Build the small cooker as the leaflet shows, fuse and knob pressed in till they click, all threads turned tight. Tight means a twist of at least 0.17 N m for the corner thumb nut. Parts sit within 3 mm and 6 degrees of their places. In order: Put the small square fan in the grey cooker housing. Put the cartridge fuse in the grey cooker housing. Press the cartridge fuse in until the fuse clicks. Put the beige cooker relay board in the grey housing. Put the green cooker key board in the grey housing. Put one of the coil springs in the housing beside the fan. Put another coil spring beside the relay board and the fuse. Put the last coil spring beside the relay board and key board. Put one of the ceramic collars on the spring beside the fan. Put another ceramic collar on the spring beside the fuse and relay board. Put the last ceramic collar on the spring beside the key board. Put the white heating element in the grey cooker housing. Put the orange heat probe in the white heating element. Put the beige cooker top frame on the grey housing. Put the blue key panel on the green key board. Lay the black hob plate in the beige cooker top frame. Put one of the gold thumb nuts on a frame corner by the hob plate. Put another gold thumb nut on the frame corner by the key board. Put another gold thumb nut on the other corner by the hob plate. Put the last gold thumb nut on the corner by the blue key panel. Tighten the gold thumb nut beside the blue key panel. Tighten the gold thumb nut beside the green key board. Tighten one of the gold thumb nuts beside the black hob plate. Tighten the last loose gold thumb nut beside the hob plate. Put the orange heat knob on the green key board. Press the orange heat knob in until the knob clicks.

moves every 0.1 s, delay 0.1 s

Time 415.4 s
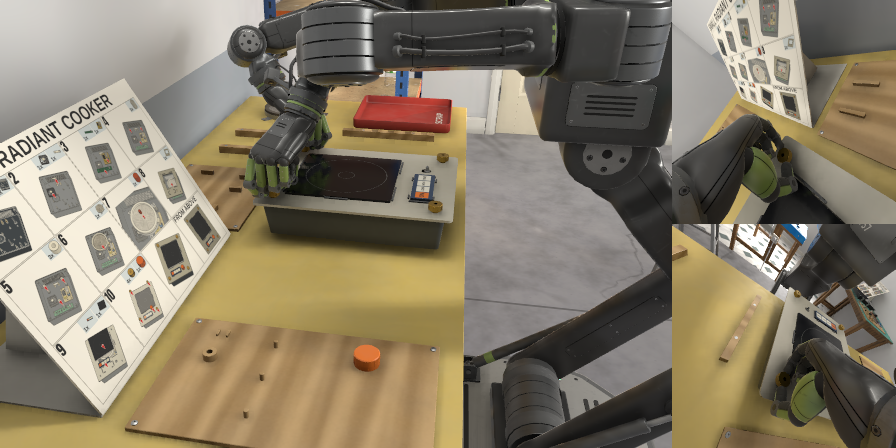C528 R486610529500600502593501462010t517528607i518563608m506543574r490540566l478539560e529545558 L476610478501600499568500573011t517472606i518436608m506457574r490460566l479461560e504537425

Rt500504500i500501500 Lt500496500i499499500
Rt500500499i500498499 Lt500501500i500501500
Rt501501498i501494498m500500499r500500498l501500498 Lt500499498i500503498m500500499r500500499l500500499
Rt501502498i501493498m500500497r500500497 Lt500497498i501506497m500500497r500500497l500500497
R501499500500501500500i501495498l501500497 L501500500500501500500t500495498i501506497l501500497
R500499501499507500500t500504499i501494498m500500497r500500497 L501500500500507500500t501495499i501506498m500500497r500500497
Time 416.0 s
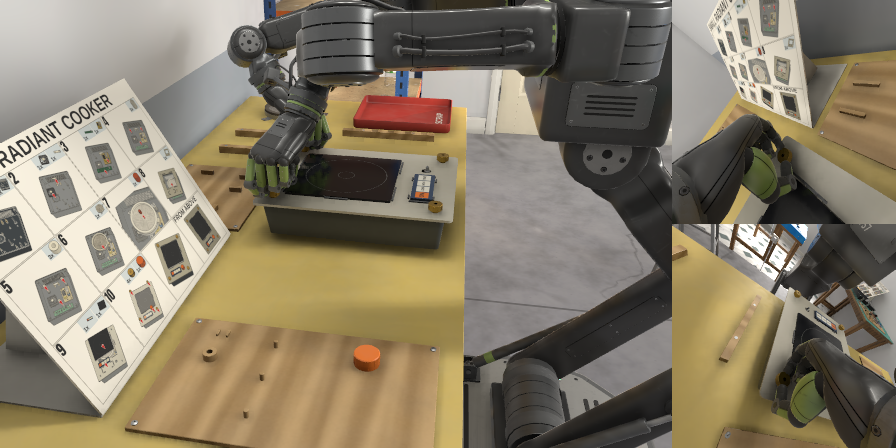C528 R486610529500600502593501462007t518530606i518562608m507543573r490540565l479539558e529545558 L476610478501600499568500573008t517470606i518438607m506457573r490460565l479461559e504537425

R500499501499515500500m500500497r500500497l500500498 L501499500500515500500t501495498i501506498m500500497r500500497l501499497
R500499501499526500500t500504498i501493497m500500497r500500497l500500498 L500500500500525500500m500500497
R499500502499534500500m500500497r500500497l500500498e513501530 L499500500501533500500m500500497r500500497e501490476
R499500502500538500500m500500497r500500497l501501498 L499500500501537500500m500500497r500500497l500500498
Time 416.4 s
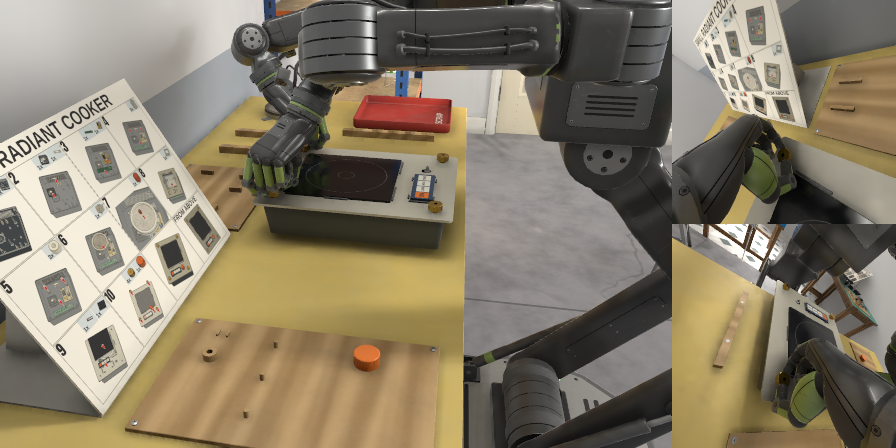C528 R486610529500600501582501443007t517531606i518562608m507543569r490540561l479540556e531546563 L476610478501600499582500557007t518469606i518438608m506457569r490460561l479460555e504536421

R499500502500539500500m500500497l500501498 L499500500500538500500
R499500502500539500500m500500497r500501497l500501498 L500500500500538500500i501507497m500500497r500499497l500500498e507494469
R499500502500539500500e523496534 L500501500500538500500
R500500502500538501500 L500501500500538500500
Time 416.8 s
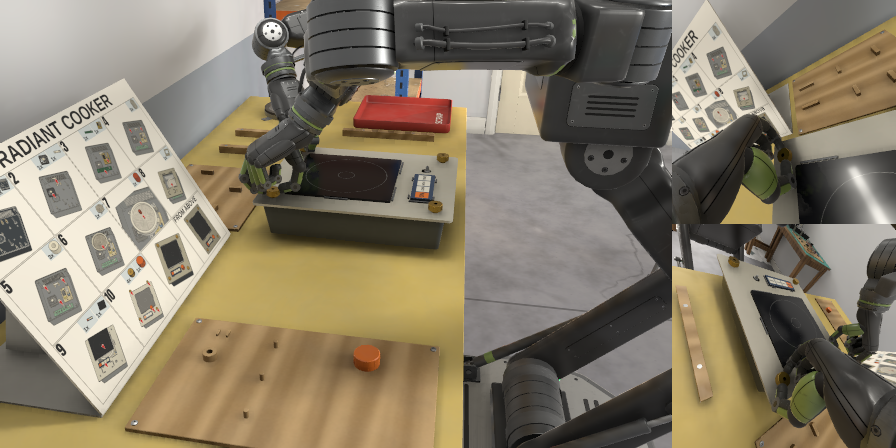C528 R486610529500600501540501408007t518531606i518563608m507543565r491540558l479541553e539546578 L476610477501600500600499505007t518469606i518438608m506457566r491460558l479460553e506532408

R500500502499538501500m500501499r499501499l500501499 L500500500501538499500m500499498r499499499l500499499e509493476
R500500502499539500500 L500500500501538499500
R500500502500538500500e518484520 L500500501501537500500
R500500502500534501500m500501499r500502499l500500499 L501500501500533500500m500499499r500499499l500499499
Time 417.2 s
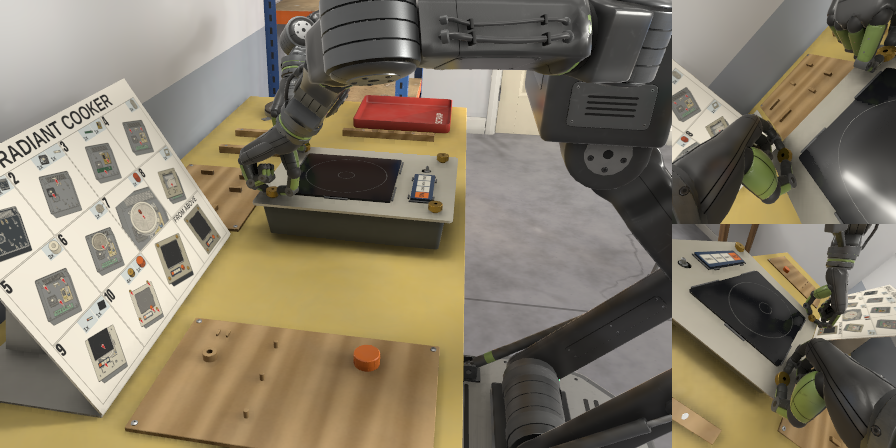C528 R485610530500600501484501401007t518531606i518562608m507544563r490541557l478542552e548543590 L475610478501600500587499450007t518469606i518438608m506456563r490458557l479459552e510529397

R501500502500530501500 L501500501500529500500e501479505
R501500502500527500500e503477503 L501500500501526500500e499486508
R501500502500524500500 L500500500501523500500e499487508
R501500501500521500500 L500500500500520501500e499505500
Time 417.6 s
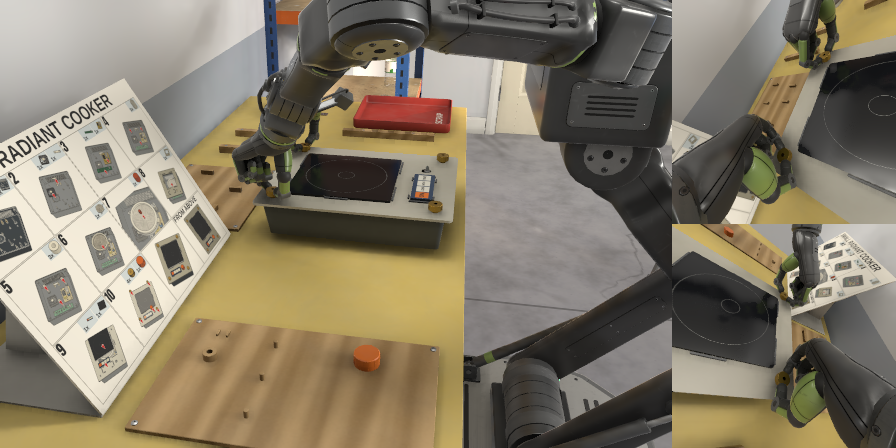C528 R485610530500600501442501419007t519531606i518562608m507545563r490543556l478542551e552534594 L475611478502600500557499418008t518469606i518438608m506455562r490458556l478458551e511522397

R501500501500519500500e500492499 L500500501499519501500e500527489
R501500501500520500500 L501500501500520500500
R501501501500523500500t498502499i501494497 L501500501501524500500e501540490
R502501501500526500500 L501500501500527500500
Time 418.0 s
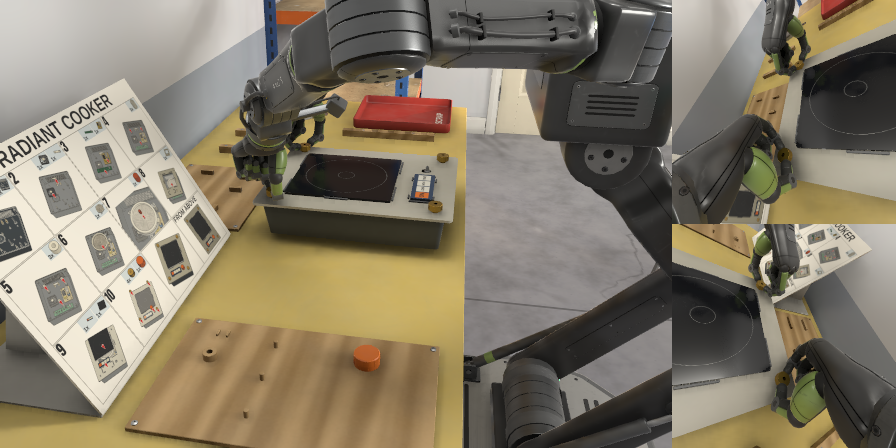C528 R486610530500600501420500439007t519531606i518562608m507545563r490543556l478542551e552529594 L475611478501600500530499405008t518469606i518438608m506455562r490458556l478458551e511529394

R502501501500530500500t499503499i502493497 L501500500500530500500
R501501501500535500500 L501500501500535500500
R501501501501538500500 L502500501500538500500
R502501500501538500500e483510484 L502500500500538500500
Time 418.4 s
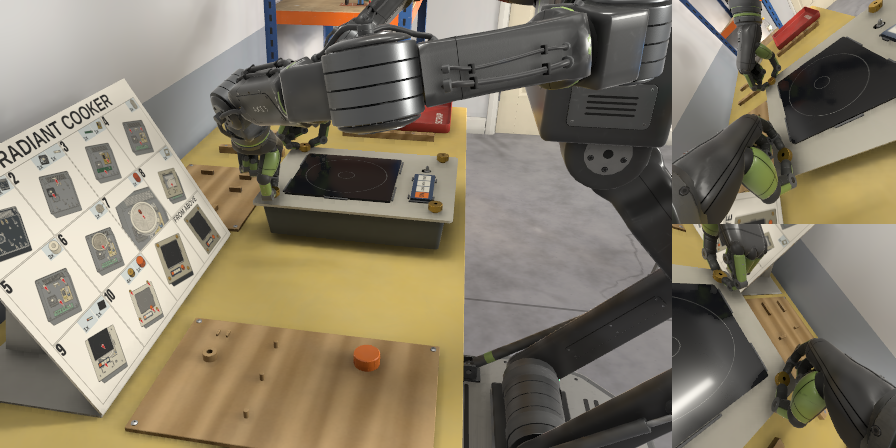C528 R486610531500600501402500479008t518531606i519562608m507545563r490543556l478542551e552534594 L475611478501600500486500401008t518469606i518438608m506455562r490458556l478458551e510542396

R502501500501538500500 L502500500500538500500e491508533
R502501500500539499500 L502500500500539500500
R501501500500539499500 L502500500500539500500
R501501500501538500500 L502499499500538500500e494501542
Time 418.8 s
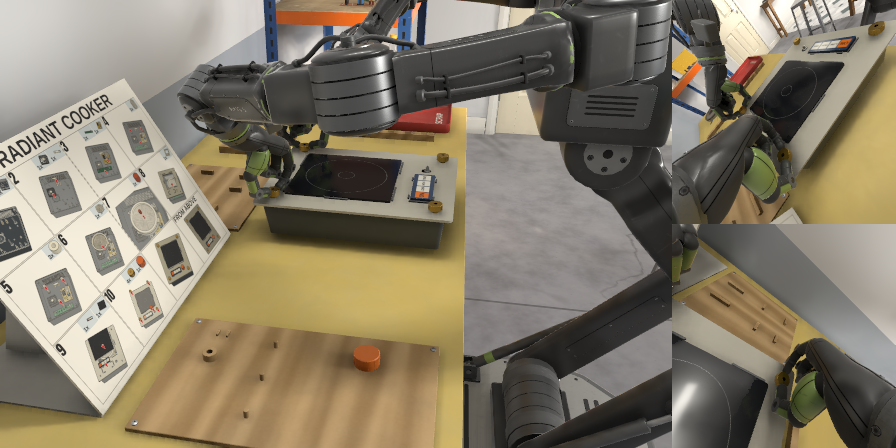C528 R486610531500600501406500535008t518530607i519562608m507545563r490543556l478542551e544537586 L475611478501600500435501424008t518469606i518438608m506455562r490458556l478458551e506546410

R501501499501538500500 L502499499500538501500
R501501499501539500500e482511471 L501499499499538501500e499496543
R501501499501531499500 L501499499499531500500
R501501500501516499500 L501499499499516500500
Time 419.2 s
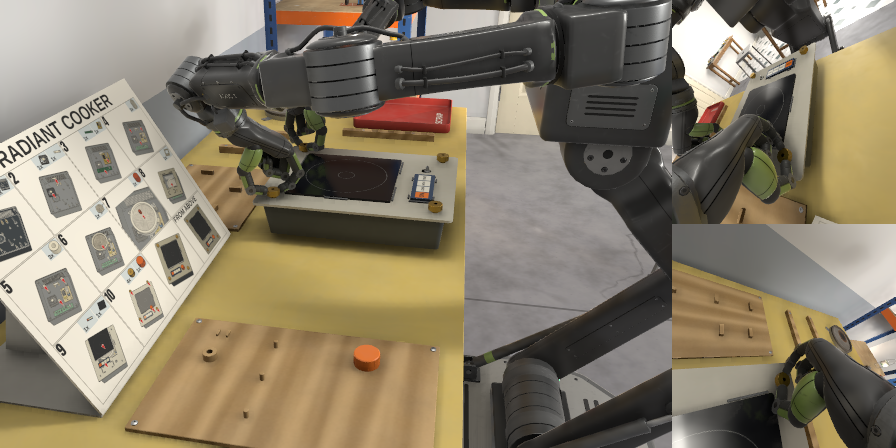C528 R487610530499600501440499580008t517530607i519562608m507545563r490543556l478542551e536542575 L476611479501600501404502470008t517469606i518438608m506455562r490458556l478458551e504546428

Rt501505498i500494497
R500501500500501499500
hold
hold
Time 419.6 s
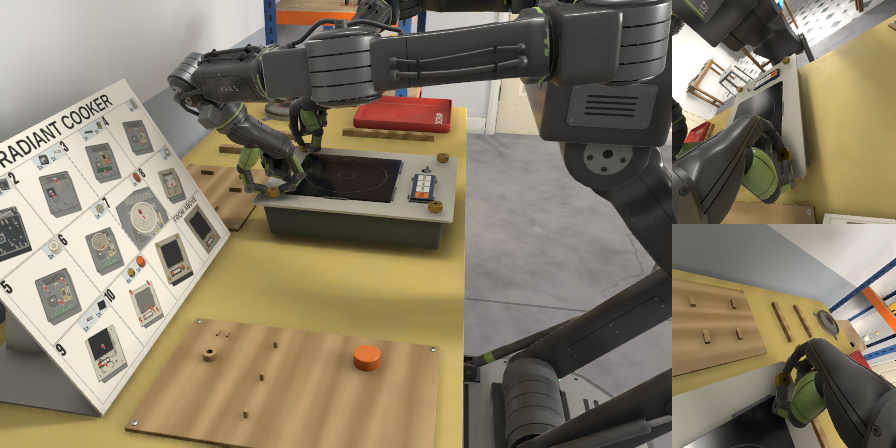C528 R487610530500600501452499588008t517530607i518562608m507545563r490543556l478542551e535543572 L476611479502600500401502484008t518469606i518438608m506455562r490458556l478458551e505546433

Rt501503499i501496499 Lt500497499i501504499
R501501500500498500500t500501500i500499500 L501499498500498501500t500499500i500501500
R500500501500492499500t500498500i500502500 L500498498500492501500t500502500i500498500
R500498501500483499500t499496500i499504500 L500497499500482500500t500505501i499496500
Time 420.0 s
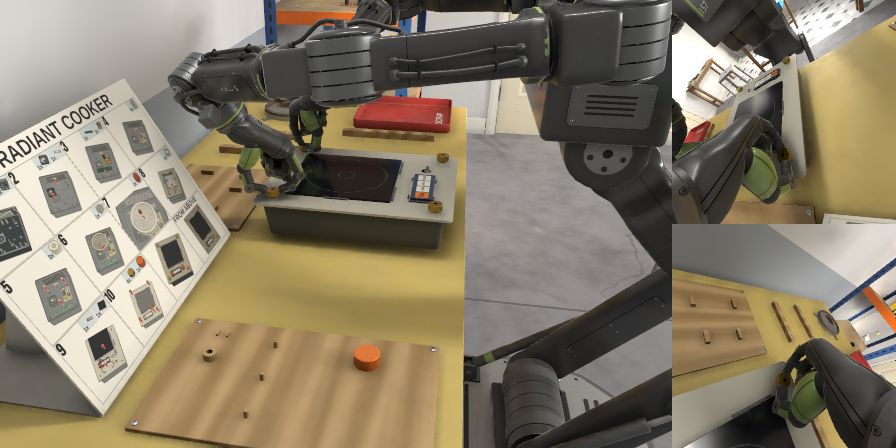C528 R487610530499600501451499587008t517530607i518562608m507545563r490543556l478542551e535543572 L476611478501600500401502484008t517469606i518437608m506455562r490458556l478458551e504546432

R500497501500467499500t499491501i499510500m500499502r500499502l500499501e513487523 L500496499500466500500t499509500i499491499m500501502r500501502l500501501e500496464
R500495501500452499500t499491501i499508500m500499506r500498504l500499504 L500495500500453500500i499492499m500502507r500501504l500501504e503494449
R501495500500445499500t500494500m500499508r500497505l500499503 L501494499500446500500t500504499i500495499m500502508l500501503e507493442
R502496500499445499500t501500499m500499507r500499506l501499505 L501495499500445500500i500499500m500501507r500501507l501501505e512492443
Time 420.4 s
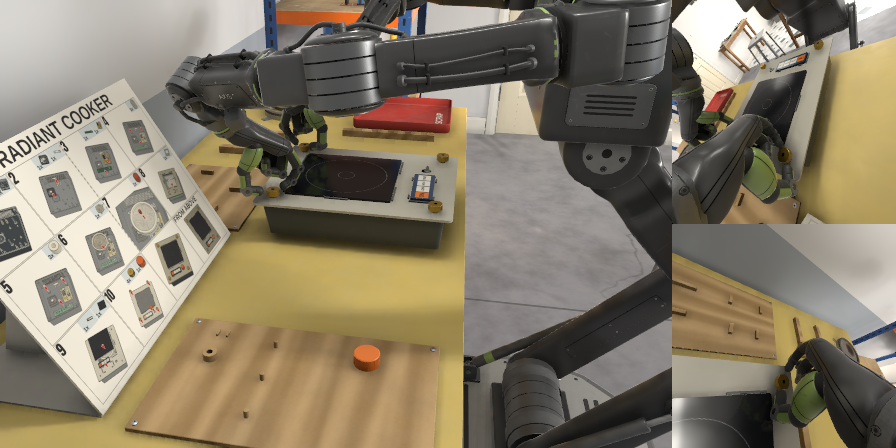C528 R486609531500600501418499557020t516522608i517570608m507544565r490542558l478541552e540538581 L475610478501600500419501442020t517477607i517429608m506456565r490459558l478459552e505544417

R501497500499446499500m500500506 L500496499500446500500m500500505r500501505l500500503e513489452
R500498500499447500500r500500504l500500503e521484520 L500498500501448501500m500499504r500501505l500500503e512484462
R499498500499457500500l500500502 L500498500501457501500l500500502
R500498500499468500500r500500502l500500502 L501499499501467500500
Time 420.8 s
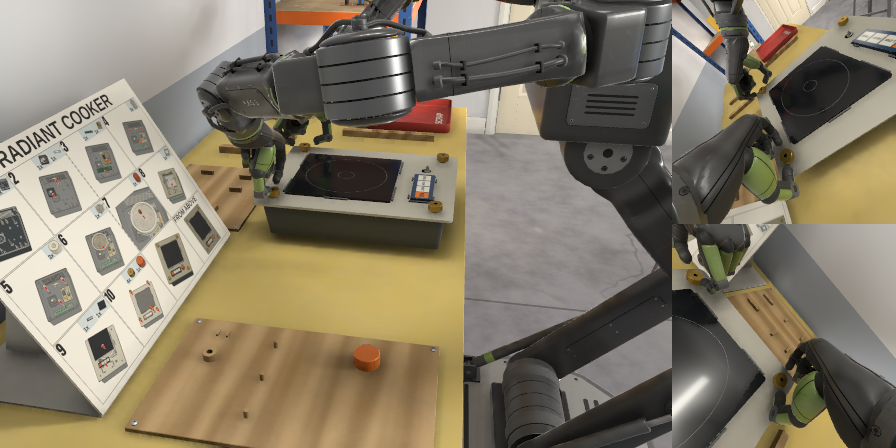C528 R486609531501600502402501481021t517522607i517571608m507544573r490541564l478540557e551532593 L475609478501600499484499401021t517478606i517428608m506457573r490460564l478460557e510539397

R500498499499473500500e501486499 L500498500501473500500e502474497
R500498499499474500500r500500501 L501498500500475500500l500500501
R499498499499476501500 L501498500500476500500
R500498500500478501500l501499501e501516503 L502498499500477500500e500472510
